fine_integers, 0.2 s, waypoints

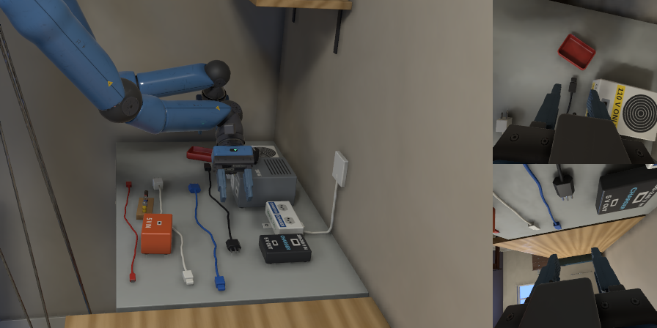R 540 -126 143, 0 -79 -62, 100 0 0, 52. L 538 330 141, 1 47 -88, 100 -1 0, 43. Base. Camera 274 -1398 782, 20 90 -39, 98 -19 7
54004,-12559,14312,16834,16783,-8202,5153,53772,33048,14144,-19579,-19463,-4870,4347,0,0,0

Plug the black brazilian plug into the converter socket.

53932,-12566,8715,16842,16790,-8199,5153,53747,33046,8601,-19581,-19465,-4862,4347,48,17,2
